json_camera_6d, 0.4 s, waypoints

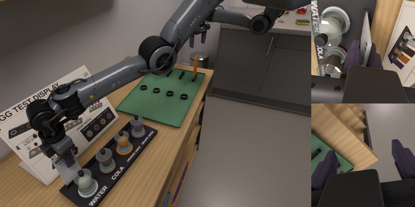R 277 -399 1314, 4 78 63, 81 -39 43, 94. L -294 193 664, 4 78 63, -83 -32 46, 14. Base. Camera 680, -4 -78 -63
{"right": {"position": [0.277, -0.399, 1.314], "rotation": [-0.579, -0.492, 0.650, 0.814, -0.393, 0.428], "gripper": 0.094}, "left": {"position": [-0.294, 0.193, 0.664], "rotation": [-0.556, 0.541, -0.630, -0.830, -0.323, 0.455], "gripper": 0.014}, "base": [0.000, 0.000, 0.000]}

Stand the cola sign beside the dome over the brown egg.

{"right": {"position": [0.277, -0.399, 1.314], "rotation": [-0.579, -0.492, 0.650, 0.814, -0.393, 0.428], "gripper": 0.094}, "left": {"position": [-0.296, 0.162, 0.640], "rotation": [-0.556, 0.541, -0.630, -0.830, -0.323, 0.455], "gripper": 0.030}, "base": [0.000, 0.000, 0.000]}
